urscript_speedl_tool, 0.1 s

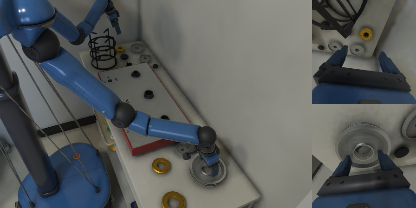R 262 958 647, 23 97 10, -40 0 92, 79. L -233 833 1612, 23 97 10, -40 0 92, 94. Base. Camera 1007, 2 68 73, 100 -4 0

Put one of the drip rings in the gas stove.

speedl(in_tool([0.009, 0.000, 0.031, 0.00, 0.00, 0.00]), a=5) # right
rq_move(41) # right
speedl(in_tool([0.000, 0.000, 0.000, 0.00, 0.00, 0.00]), a=5) # left
rq_move(0) # left
set_base([0.000, 0.000, 0.00])
